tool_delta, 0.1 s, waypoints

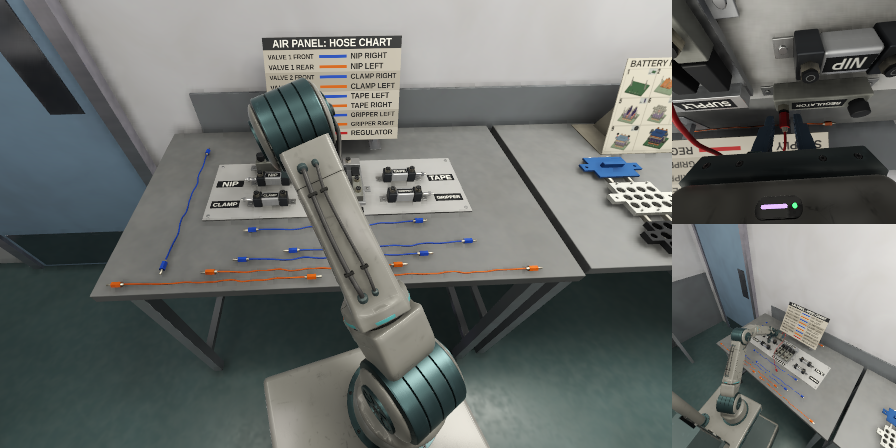R -133 582 781, -1 75 66, -100 2 -4, 27. Base. Camera 656, 0 77 64, 100 0 0

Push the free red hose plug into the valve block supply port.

R538498405497510497504 B499500500
